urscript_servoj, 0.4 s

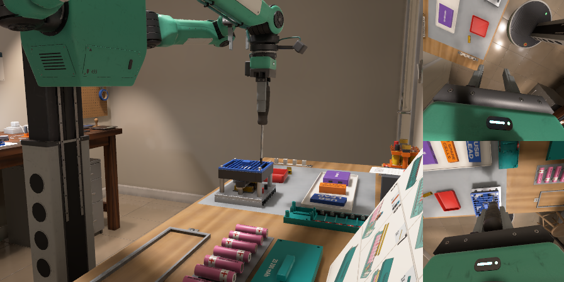R joints 99 11 -108 86 -80 74 -115, 591 32 254, -1 0 -100, 14 -99 0, 29. L joints 99 73 -74 129 108 -107 -15, 404 338 441, 0 -1 -100, -96 -28 0, 45. Torso joints 789. Base. Camera 877 -852 309, -43 89 -15, 90 44 -1
servoj([1.7202, 0.1851, -1.8874, 1.5024, -1.3920, 1.2971, -2.0116]) # right
rq_move(188) # right
servoj([1.7307, 1.2796, -1.2929, 2.2503, 1.8898, -1.8642, -0.2658]) # left
rq_move(150) # left
set_torso([0.789])
set_base([0.000, 0.000, 0.0000])

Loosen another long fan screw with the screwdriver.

servoj([1.7583, 0.1354, -1.9317, 1.4740, -1.3348, 1.2572, -1.0546]) # right
rq_move(255) # right
servoj([1.7339, 1.2776, -1.2909, 2.2486, 1.8936, -1.8671, -0.2643]) # left
set_torso([0.788])
set_base([0.000, 0.000, -0.0002])
